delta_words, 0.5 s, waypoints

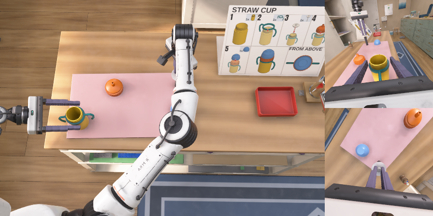R 67 1049 521, 0 100 0, -52 0 85, 15. L -313 1081 362, 94 33 11, 11 0 -99, 84. Camera 1177, 0 94 34, 100 0 0

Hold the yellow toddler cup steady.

R left 1 up 37 ccw 1 close 4 L left 1 down 16 tipaway 0
